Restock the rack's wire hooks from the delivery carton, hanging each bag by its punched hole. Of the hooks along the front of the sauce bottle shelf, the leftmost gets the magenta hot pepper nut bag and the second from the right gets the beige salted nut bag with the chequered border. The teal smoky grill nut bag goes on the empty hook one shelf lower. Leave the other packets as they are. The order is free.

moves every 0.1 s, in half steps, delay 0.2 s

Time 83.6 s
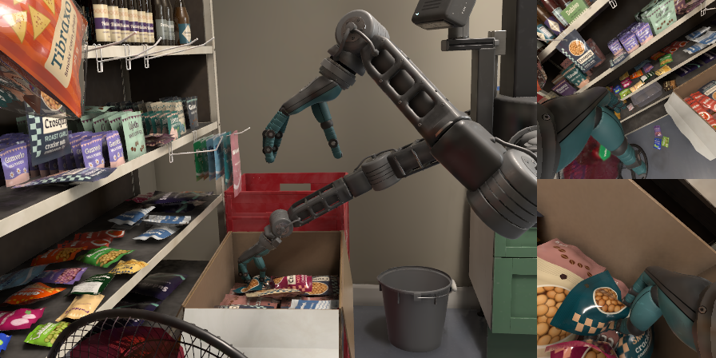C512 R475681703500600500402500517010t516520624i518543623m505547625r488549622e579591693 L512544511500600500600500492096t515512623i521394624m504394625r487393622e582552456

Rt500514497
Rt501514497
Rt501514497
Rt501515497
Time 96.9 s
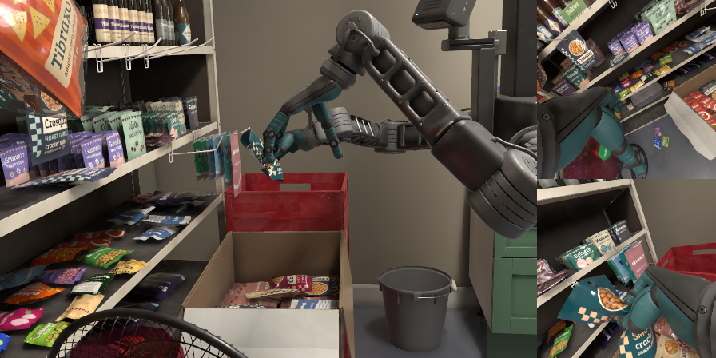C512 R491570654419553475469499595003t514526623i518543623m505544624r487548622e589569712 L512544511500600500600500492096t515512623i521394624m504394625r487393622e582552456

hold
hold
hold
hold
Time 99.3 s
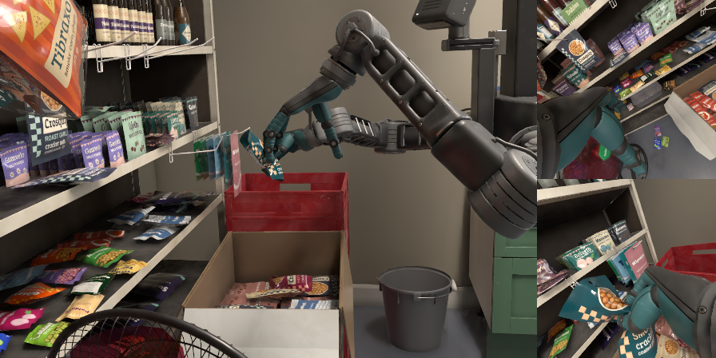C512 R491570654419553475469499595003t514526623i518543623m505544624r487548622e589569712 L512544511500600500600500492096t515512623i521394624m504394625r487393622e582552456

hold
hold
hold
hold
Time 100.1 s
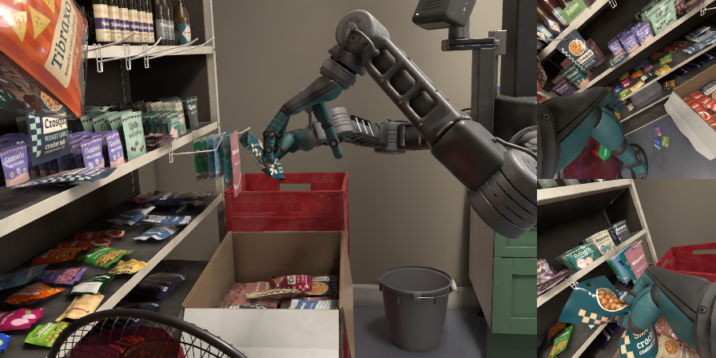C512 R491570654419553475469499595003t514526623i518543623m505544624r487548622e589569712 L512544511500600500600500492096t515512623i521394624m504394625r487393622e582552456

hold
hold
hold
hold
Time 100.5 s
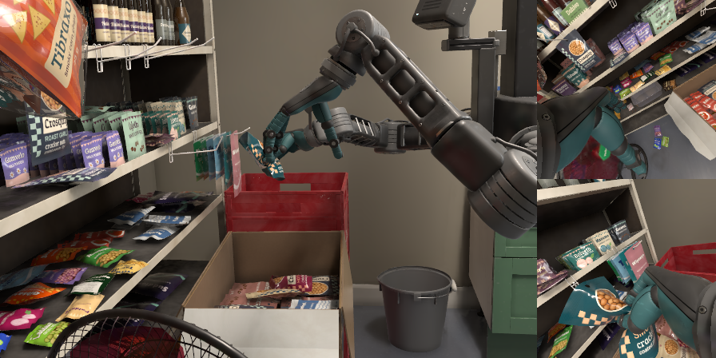C512 R491570654419553475469499595003t514526623i518543623m505544624r487548622e589569712 L512544511500600500600500492096t515512623i521394624m504394625r487393622e582552456

hold
hold
hold
hold
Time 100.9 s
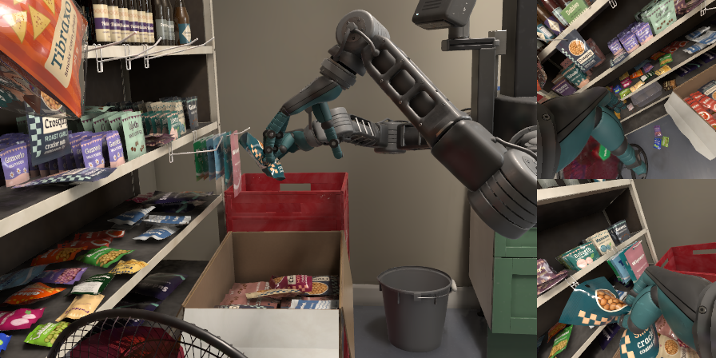C512 R491570654419553475469499595003t514526623i518543623m505544624r487548622e589569712 L512544511500600500600500492096t515512623i521394624m504394625r487393622e582552456

hold
R492502493497508499500
R485504486495514499500
R481506479492516498500e460494467
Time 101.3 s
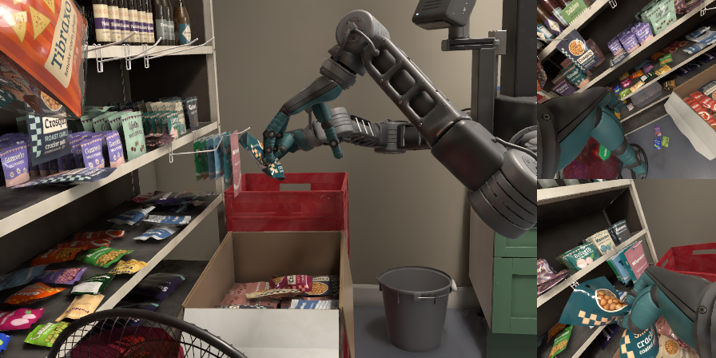C512 R491570653419553476472499596003t514526623i518543623m505544624r487548622e588569711 L512544511500600500600500492096t515512623i521394624m504394625r487393622e582552456

R482506476492518498500e460484467
R480506477493520500500e458478464
R481506479493520500500e460474463
R481506479492520498500t503512497e463472464
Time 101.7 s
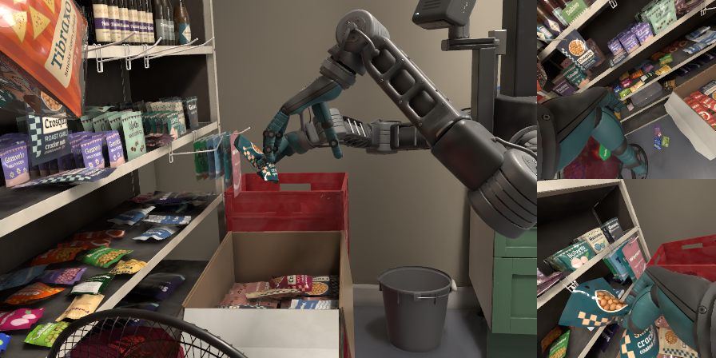C512 R486572649417553484484505599003t513526623i518543623m505544624r487548622e579567703 L512544511500600500600500492096t515512623i521394624m504394625r487393622e582552456

R482506480494518497500e468476465
R484504484495514499500e473480469
R488504486495510499500e482484476 Le502504499
R494502494497506499500e490494487
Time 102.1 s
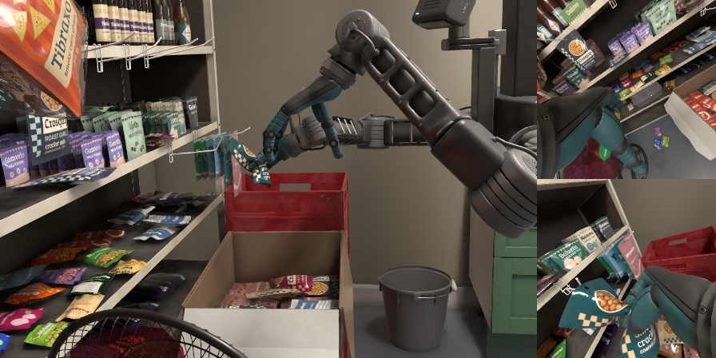C512 R482573645416553492497511599003t513526623i518543623m505545625r487548622e572561696 L512544511500600500600500492096t515512623i521394624m504394625r487393622e582552456

R498498497500502500500
R500504500
hold
hold
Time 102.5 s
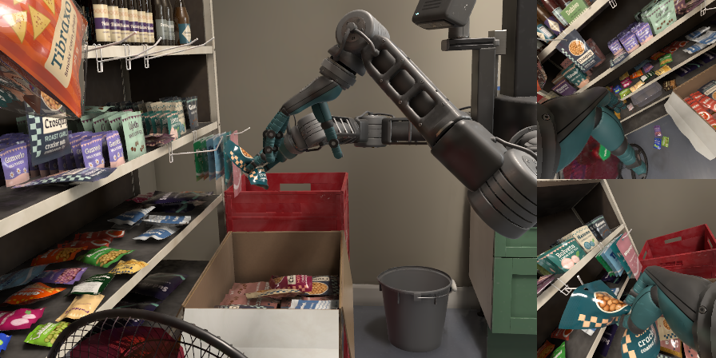C512 R481574644416554494500511599003t513526623i518543623m505545625r487548622e571561694 L512544511500600500600500492096t515512623i521394624m504394625r487393622e582552456

hold
hold
hold
hold
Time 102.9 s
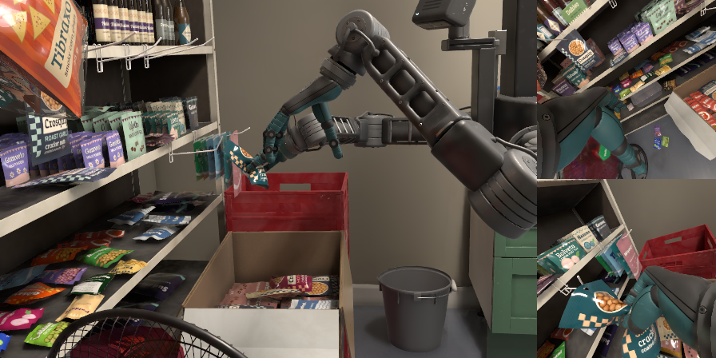C512 R481574644416553494500511599003t513526623i518543623m505545625r487548622e571561694 L512544511500600500600500492096t515512623i521394624m504394625r487393622e582552456

hold
hold
hold
hold
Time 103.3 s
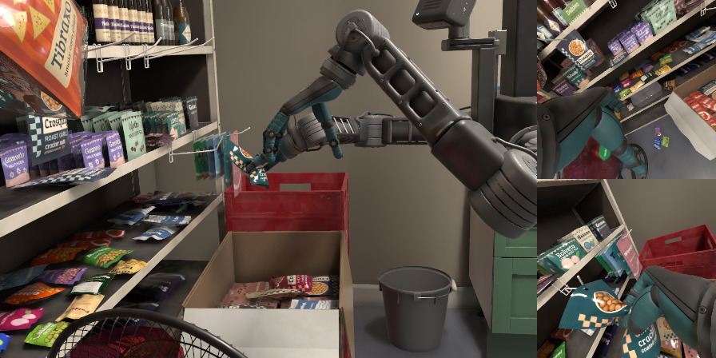C512 R481574644416553494500511599003t513526623i518543623m505545625r487548622e571561694 L512544511500600500600500492096t515512623i521394624m504394625r487393622e582552456

hold
hold
hold
hold
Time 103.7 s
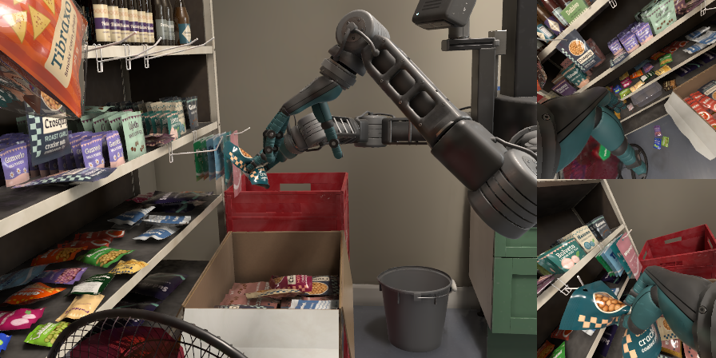C512 R481574644416553494500511599003t513526623i518543623m505545625r487548622e571561694 L512544511500600500600500492096t515512623i521394624m504394625r487393622e582552456

hold
hold
hold
hold
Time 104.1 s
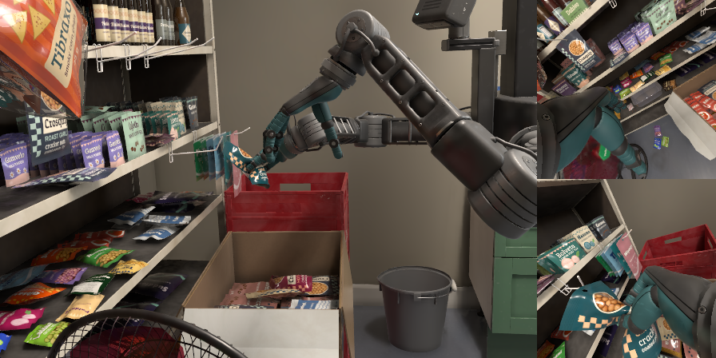C512 R481574644416553494500511599003t513526623i518543623m505545625r487548622e571561694 L512544511500600500600500492096t515512623i521394624m504394625r487393622e582552456

hold
hold
hold
hold
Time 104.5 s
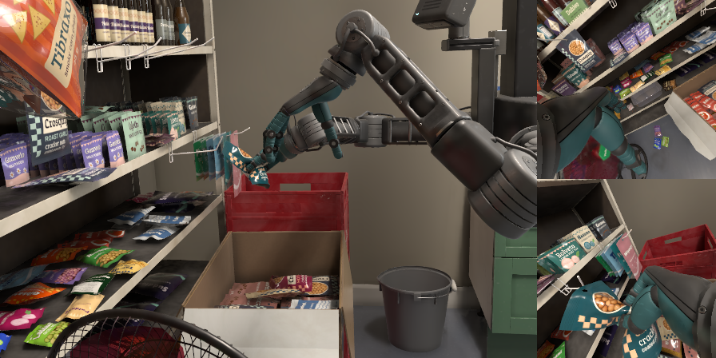C512 R481574644416553494500511599003t513526623i518543623m505545625r487548622e571561694 L512544511500600500600500492096t515512623i521394624m504394625r487393622e582552456

hold
hold
hold
hold
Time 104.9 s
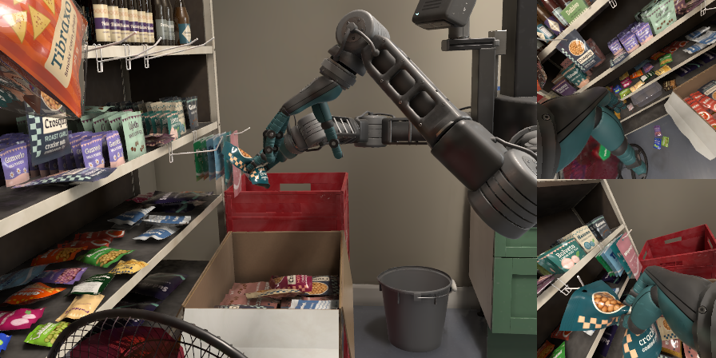C512 R481574644416553494500511599003t513526623i518543623m505545625r487548622e571561694 L512544511500600500600500492096t515512623i521394624m504394625r487393622e582552456

hold
hold
hold
hold
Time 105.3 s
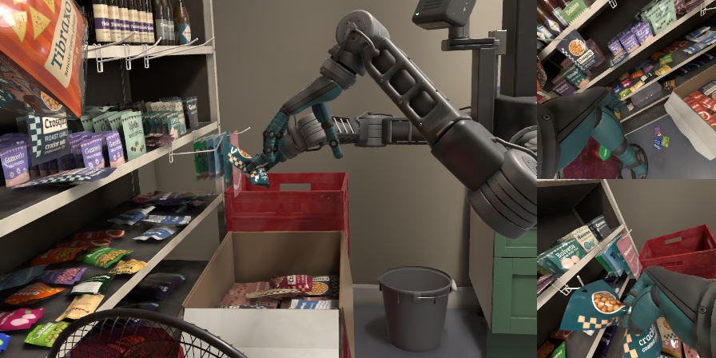C512 R481574644416553494500511599003t513526623i518543623m505545625r487548622e571561694 L512544511500600500600500492096t515512623i521394624m504394625r487393622e582552456

hold
hold
R501494506
R501488513e506482510
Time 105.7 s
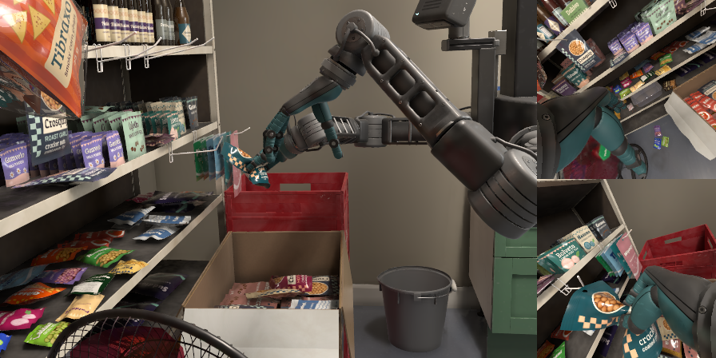C512 R481574644416553494500511599003t513526623i518543623m505545625r487548622e571561694 L512544511500600500600500492096t515512623i521394624m504394625r487393622e582552456

R500484516e507472512
R499486514e508476509
R493486508e501482502
R487490505e499484498 Le505496497
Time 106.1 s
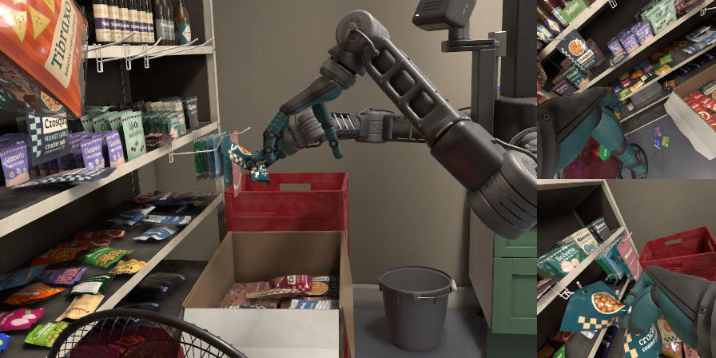C512 R481571647416553494500511599003t513526623i518543623m505545625r487548622e573556696 L512544511500600500600500492096t515512623i521394624m504394625r487393622e582552456

R485488502e497480495
R486490504e496482493
Re498486497 Le497504502
R496498500
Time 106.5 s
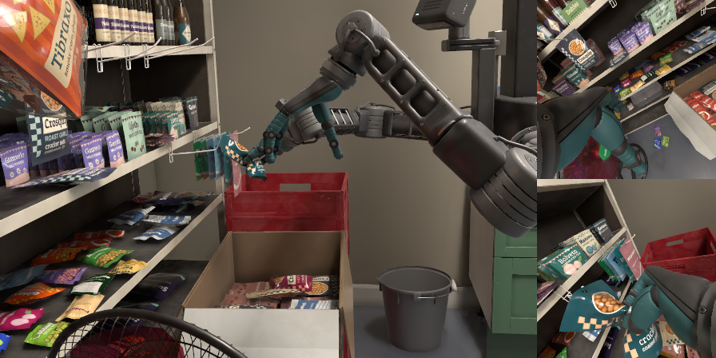C512 R479568648416554494500511599003t513526623i518543623m505545625r487548622e572553696 L512544511500600500600500492096t515512623i521394624m504394625r487393622e583551455

hold
hold
hold
hold
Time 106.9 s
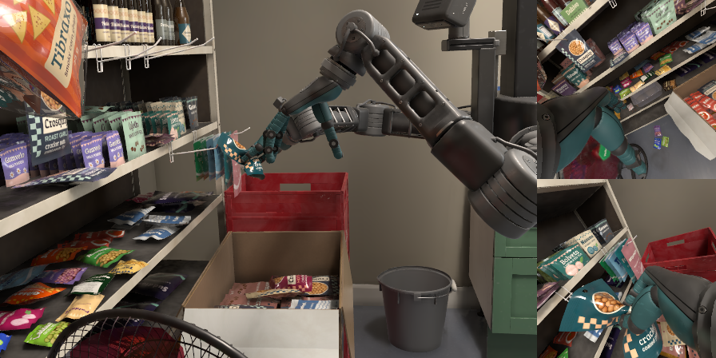C512 R478568648416554494500511599003t513526623i518544623m505545625r487547622e572552696 L512544511500600500600500492096t515512623i521394624m504394625r487393622e583552455

hold
hold
hold
hold
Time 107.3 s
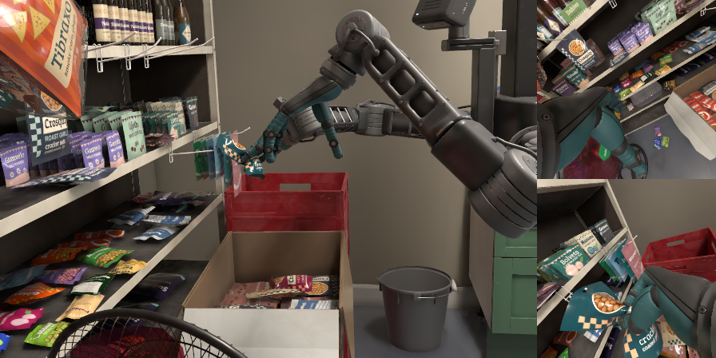C512 R478568648416554494500511599003t513526623i518544623m505545625r487547622e572552696 L512544511500600500600500492096t515512623i521394624m504394625r487393622e583552455

hold
hold
hold
hold
hold
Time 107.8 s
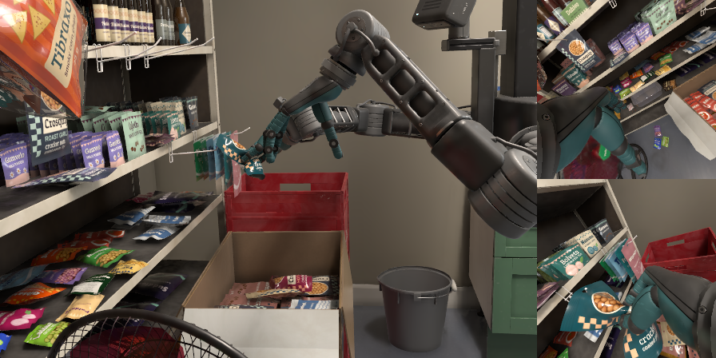C512 R478568648416554494500511599003t513526623i518544623m505545625r487547622e572552696 L512544511500600500600500492096t515512623i521394624m504394625r487393622e583552455

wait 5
R500500500
R498506501
R495512503e499496498
R491516505e499490498
R490514503e499490498
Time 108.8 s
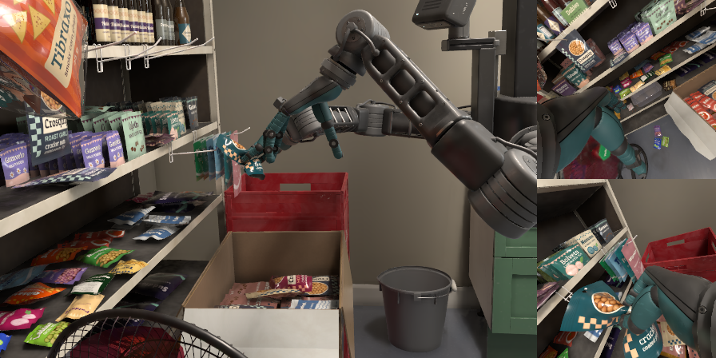C512 R478569648416554494500511599003t513526623i518544623m505545625r487547622e572552696 L512544511500600500600500492096t515512623i521394624m504394625r487393622e583552455

R492514502e498496497
R495514503
R497506502
hold
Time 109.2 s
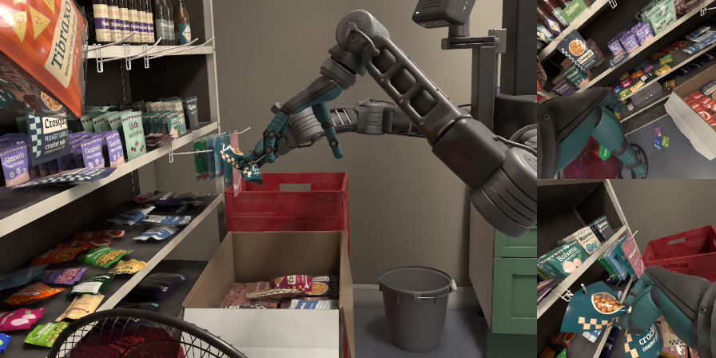C512 R476573649416554494500511599003t513526623i518544623m505545625r487547622e572551695 L512544511500600500600500492096t515512623i521394624m504394625r487393622e583552455

hold
R500500500
hold
hold
hold
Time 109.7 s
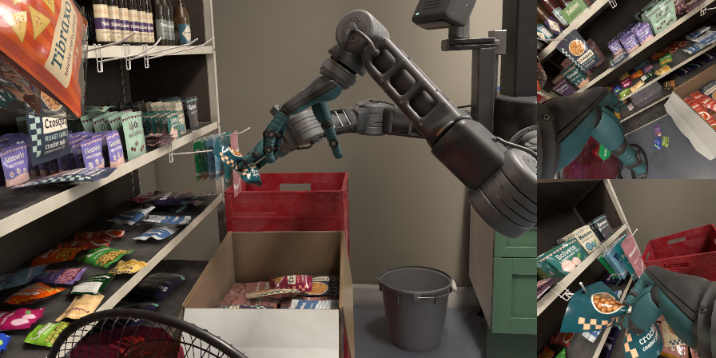C512 R476573649416554494500511599003t513526623i518543623m505545625r487547622e572551695 L512544511500600500600500492096t515512623i521394624m504394625r487393622e583552455

hold
hold
hold
hold
hold
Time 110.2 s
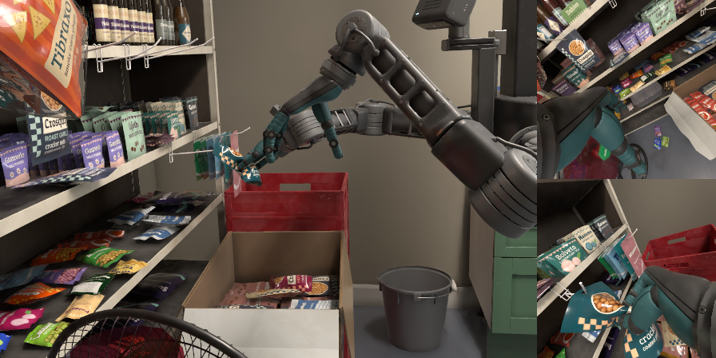C512 R476573649416554494500511599003t513526623i518543623m505545625r487547622e572551696 L512544511500600500600500492096t515512623i521394624m504394625r487393622e583552455

hold
hold
hold
hold
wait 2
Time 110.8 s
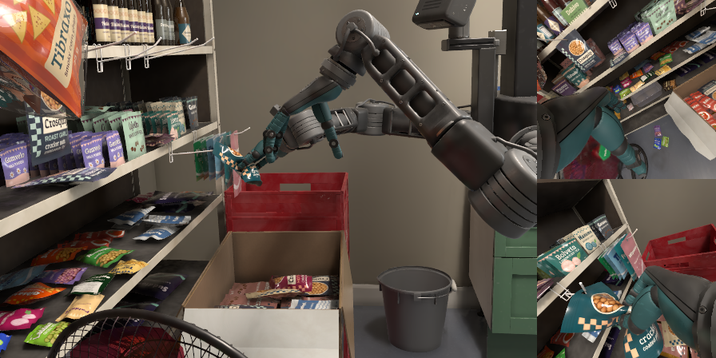C512 R476573649416554494500511599003t513526623i518543623m505545625r487547622e572551696 L512544511500600500600500492096t515512623i521394624m504394625r487393622e583552455

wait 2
R500502500
R494510501500500504500
R488520503501500509500
R481522504502500511500
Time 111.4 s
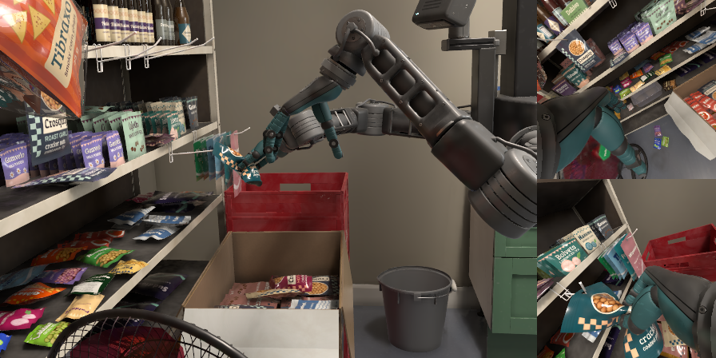C512 R475574649415553494500511599003t513526623i518544623m505545625r487547622e572552696 L512544511500600500600500492096t515512623i521394624m504394625r487393622e583552455

R479520503503500512500
R476516502503502512500e496496493
R472510504502500511500e495484491
R472504507502500511500
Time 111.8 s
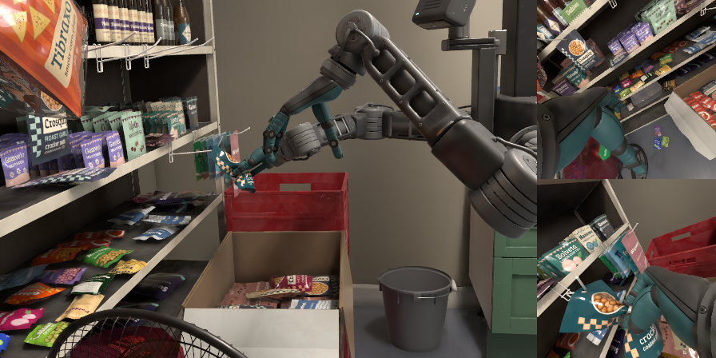C512 R471578650411545495499510600003t513526623i518543623m505545625r487547622e571553694 L512544511500600500600500492096t515512623i521394624m504394625r487393622e582552456

R472506507502500511500
R472510504502500508500e493494488
R472506504501500506500e491482484
R471502505501500506500e491486484
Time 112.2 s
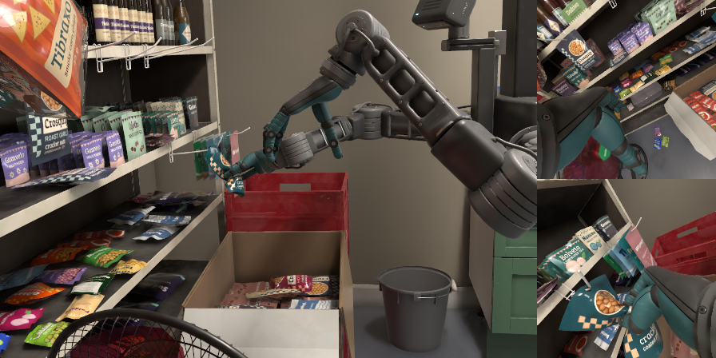C512 R464580651408539495498508600003t513526623i518543623m505545625r487547622e570552692 L512544511500600500600500492096t515512623i521394624m504394625r487393622e582552456

R471504505501500506500e491490484
R473504506500500504500e491492484
R477502504500500504500e491492484
R486502504e495496491
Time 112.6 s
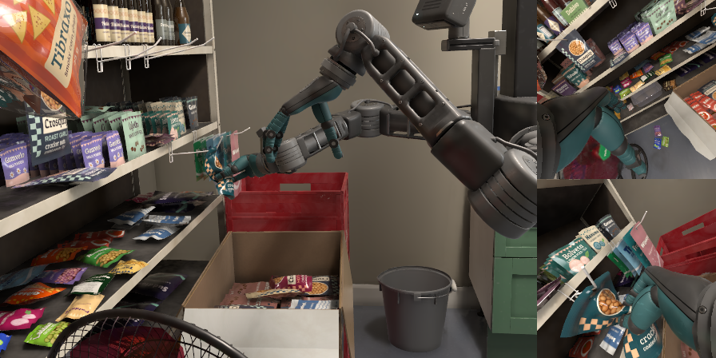C512 R458580652406535496498507600003t513526623i518544623m505545625r487547622e568549689 L512544511500600500600500492096t515512623i521394624m504394625r487393622e583552455

hold
hold
hold
R500500500
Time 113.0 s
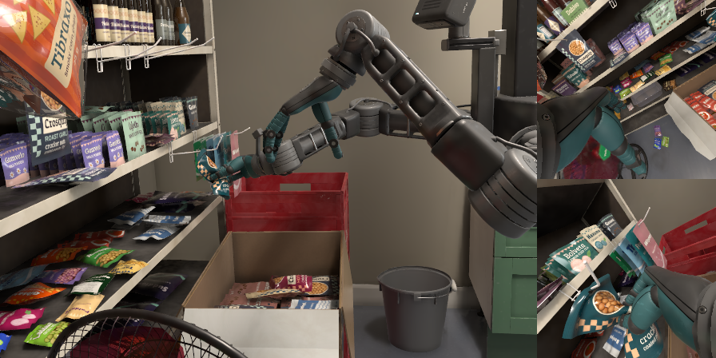C512 R456581652406534496498507600003t513526623i518544623m505545625r487547622e567549687 L512544511500600500600500492096t515512623i521394624m504394625r487393622e583552455

hold
hold
hold
hold
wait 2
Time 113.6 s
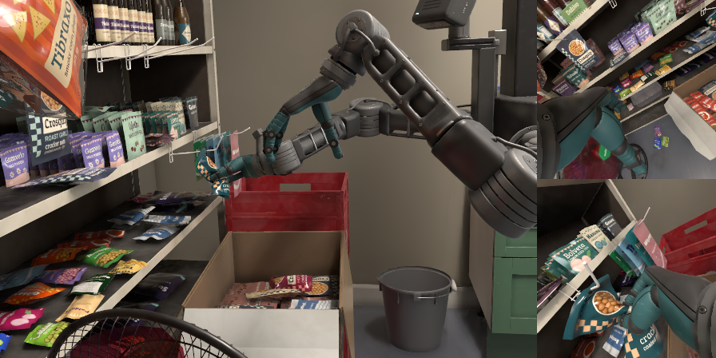C512 R456581652406534496498507600003t513526623i518543623m505545625r487547622e567549687 L512544511500600500600500492096t515512623i521394624m504394625r487393622e583552455

hold
hold
hold
hold
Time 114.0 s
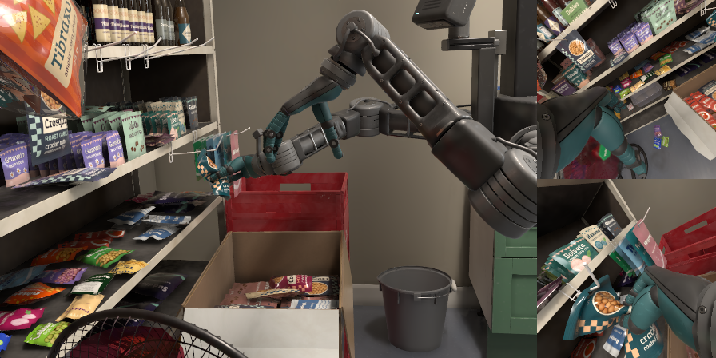C512 R456581652406534496498507600003t513526623i518543623m505545625r487547622e567549687 L512544511500600500600500492096t515512623i521394624m504394625r487393622e583552455

hold
hold
hold
hold
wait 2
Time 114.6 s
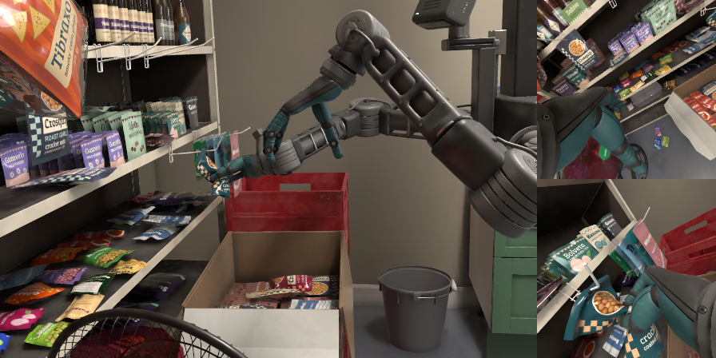C512 R456581652406534496498507600003t513526623i518544623m505545625r487547622e567549687 L512544511500600500600500492096t515512623i521394624m504394625r487393622e583552455

hold
hold
hold
hold
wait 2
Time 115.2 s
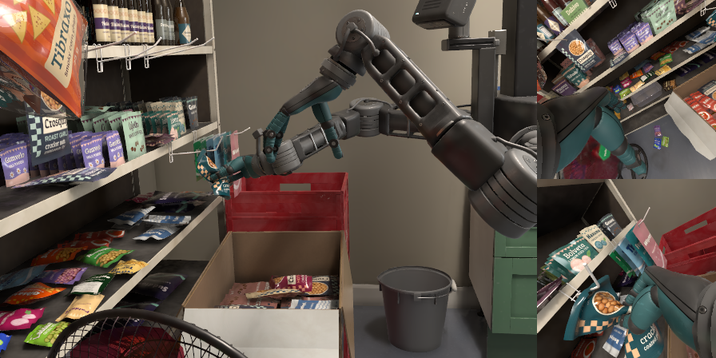C512 R456581652406534496498507600003t513526623i518543623m505545625r487547622e567549687 L512544511500600500600500492096t515512623i521394624m504394625r487393622e583552455

hold
hold
hold
hold
hold
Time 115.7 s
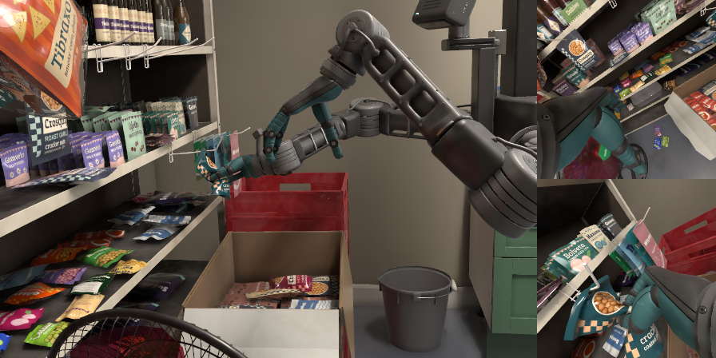C512 R456581652406534496498507600003t513526623i518543623m505545625r487547622e567549687 L512544511500600500600500492096t515512623i521394624m504394625r487393622e583552455

hold
R500504500
R502508499
R503510498
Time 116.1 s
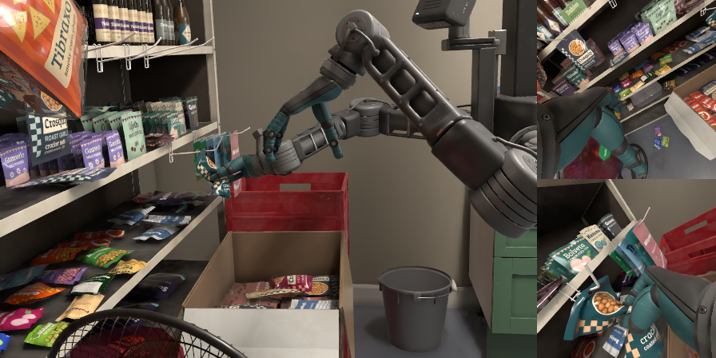C512 R456581652406534496498507600003t513527623i518543623m505545625r487547622e567549687 L512544511500600500600500492096t515512623i521394624m504394625r487393622e583552455

R504510500e498492497
R503510501e500484496
R503508501e501486497
hold
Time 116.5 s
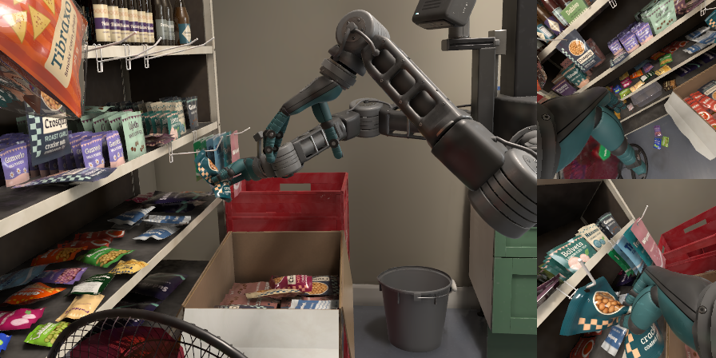C512 R457583652406534496498507600003t513526623i518543623m505545625r487547622e567548687 L512544511500600500600500492096t515512623i521394624m504394625r487393622e583552455

R500502500
hold
hold
hold
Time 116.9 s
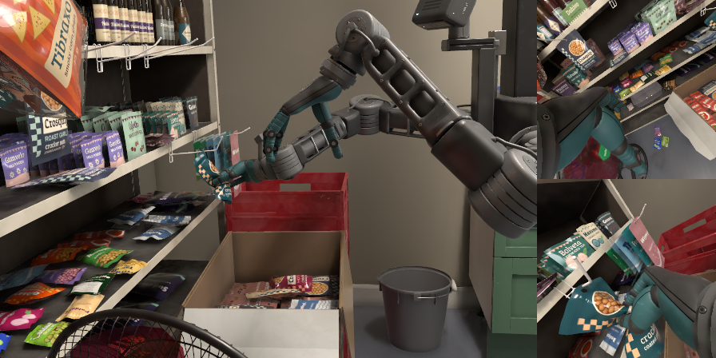C512 R457584652406534496498507600003t513526623i518543623m505545625r487547622e567547687 L512544511500600500600500492096t515512623i521394624m504394625r487393622e583552456

hold
hold
hold
hold
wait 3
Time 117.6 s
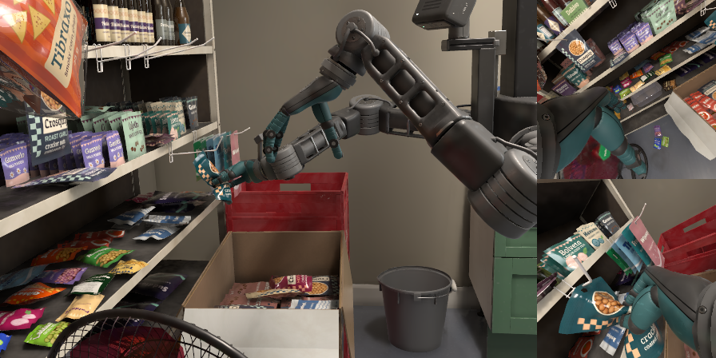C512 R457584652406534496498507600003t512526623i518543623m505545625r487547622e567547687 L512544511500600500600500492096t515512623i521394624m504394625r487393622e583552455

hold
hold
hold
hold
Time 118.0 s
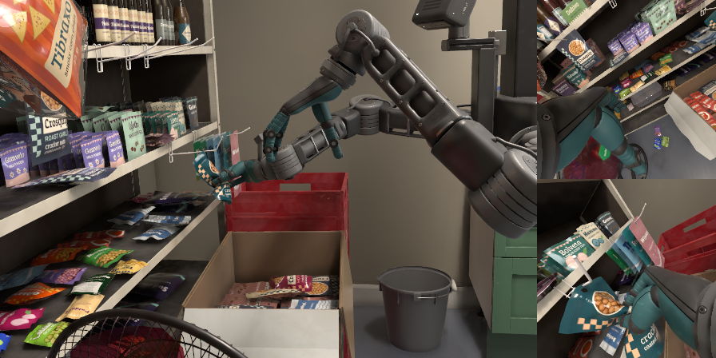C512 R457584652406534496498507600003t512526623i518543623m505545625r487547622e567547687 L512544511500600500600500492096t515512623i521394624m504394625r487393622e583552455

hold
hold
hold
hold
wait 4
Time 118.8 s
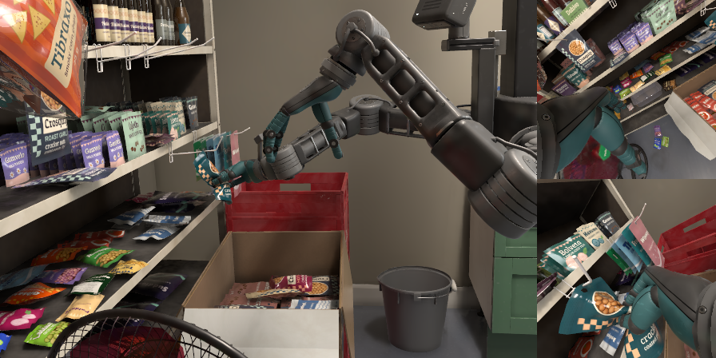C512 R457584652406534496498507600003t512526623i518543623m505545625r487547622e567547687 L512544511500600500600500492096t515512623i521394624m504394625r487393622e583552455

hold
hold
hold
hold
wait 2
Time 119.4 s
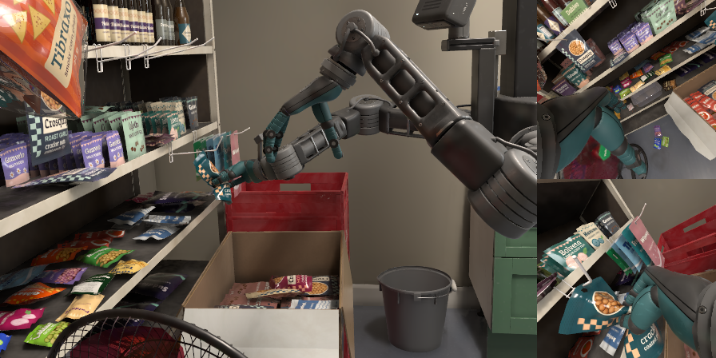C512 R457584652406534496498507600003t512526623i518543623m505545625r487547622e567547687 L512544511500600500600500492096t515512623i521394624m504394625r487393622e583552455

hold
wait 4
R502504499
R504508500
R504510500
